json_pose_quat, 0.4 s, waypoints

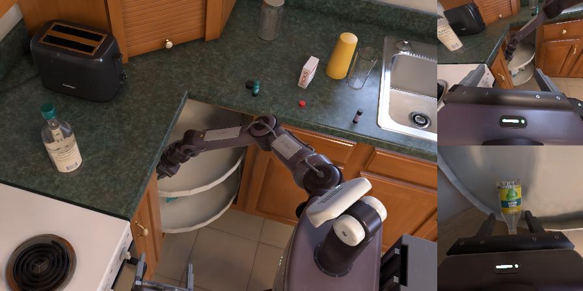R 654 -426 74, 55 3 -83, -83 12 -55, 66. L 408 46 462, 26 -91 -31, -94 -17 -29, 110. Camera 237 407 1494, 12 -59 -80, -96 -28 6
{"right": {"position": [0.654, -0.426, 0.074], "rotation": [0.225, -0.638, 0.713, -0.182], "gripper": 0.066}, "left": {"position": [0.408, 0.046, 0.462], "rotation": [0.278, 0.564, -0.581, 0.516], "gripper": 0.110}}

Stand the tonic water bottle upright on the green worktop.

{"right": {"position": [0.677, -0.427, 0.038], "rotation": [0.218, -0.635, 0.716, -0.192]}, "left": {"position": [0.409, 0.046, 0.462], "rotation": [0.278, 0.563, -0.581, 0.517]}}
